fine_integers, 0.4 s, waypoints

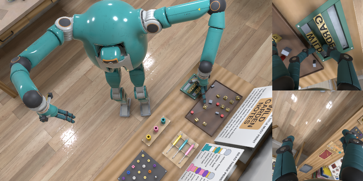R 529 -228 339, 0 0 -100, 0 100 0, 126, tips 0 -75 146, 12 74 147, -12 74 147. L 244 500 37, 1 -1 -100, -97 -25 0, 64, tips 0 22 145, 12 -104 128, -12 -14 146. Base. Camera 910 274 1361, -45 -11 -89, 0 99 -12
52902,-22809,33920,-3,31394,17,12610,0,-7490,14558,1152,7363,14674,-1152,7363,14674,24422,50040,3701,24753,-19252,203,6364,0,2191,14518,1152,-10350,12793,-1151,-1416,14601,0,0,0

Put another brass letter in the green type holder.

52897,-22815,33908,-4,31396,17,12610,0,-7487,14560,1152,7360,14675,-1152,7360,14675,24308,50007,3642,24746,-19227,174,6596,0,2076,14616,1152,-10304,12843,-1151,-1917,14651,3,18,2
